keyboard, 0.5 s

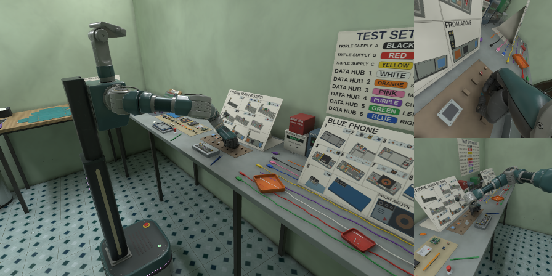R 108 565 1162, 6 100 -1, 73 -5 -68, 3, tips 18 34 106, 18 60 108, 6 43 74, -10 40 66, -21 39 60. Base. Camera 565, -2 39 92, 100 5 0

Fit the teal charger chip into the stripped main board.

> f4 e1 x3 thumb 0 4 0 index 1 -4 0
